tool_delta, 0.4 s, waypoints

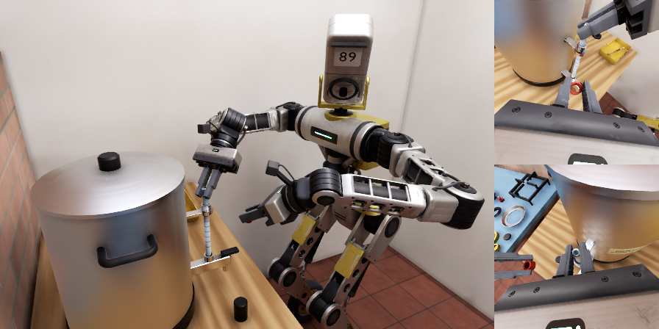R -107 405 764, -32 66 -68, -91 0 42, 13. L 1 436 712, -74 55 39, 47 0 88, 22. Base. Camera 702, 0 40 92, 100 0 0

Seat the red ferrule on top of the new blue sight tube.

R487500511500501500496 L500501500501500499495 B499500500
